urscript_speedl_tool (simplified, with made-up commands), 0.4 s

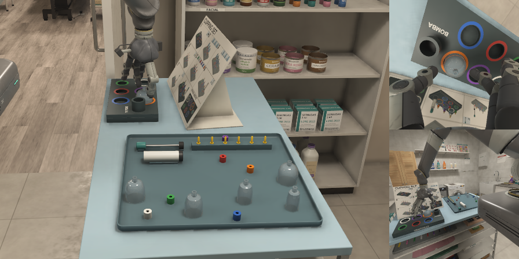R -155 618 1498, -1 100 3, -51 -3 86, 69, tips 0 -48 176, 30 105 172, 0 45 178, -30 100 173. Base. Camera 703, 1 46 89, 100 -3 0

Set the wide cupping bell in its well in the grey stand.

speedl(in_tool([0.016, -0.171, -0.103, 0.04, -0.11, 0.18]), a=5)
rq_move(110)
set_thumb([0.000, -0.002, 0.000])
set_index([0.000, 0.025, -0.020])
set_middle([0.000, 0.004, 0.000])
set_ring([0.000, 0.031, -0.022])
set_base([0.000, 0.000, 0.000])
